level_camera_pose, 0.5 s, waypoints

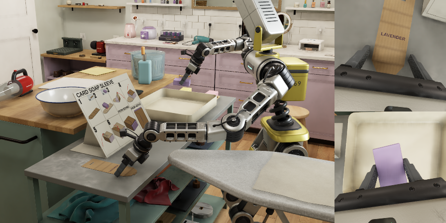R 85 528 2121, -53 85 9, 17 0 99, 59. L -163 687 1371, -53 81 24, 42 0 91, 93. Base. Camera 702, 0 32 95, 100 0 0
R521632780447585509517500599059 L459672593447581524542500591093 B500500500

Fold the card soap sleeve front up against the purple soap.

R521632780447585509517500599049 L459672593448581525543500590076
